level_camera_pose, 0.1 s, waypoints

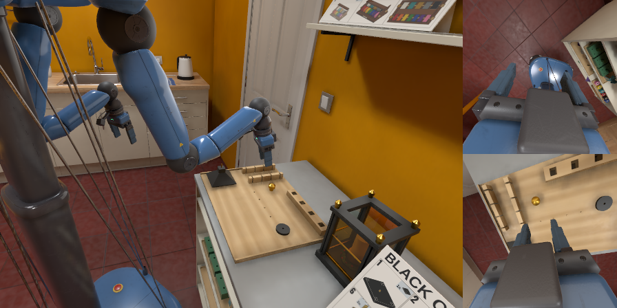R 167 492 868, 23 97 10, 25 4 -97, 44. L -447 513 1037, 10 98 18, 86 0 -51, 94. Base. Camera 671, 3 48 88, 100 -6 0
R542623467523597510525504403044 L388628509510598518586500449094 B500500500

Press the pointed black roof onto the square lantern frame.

R522629480524596511524505403044 B500501500
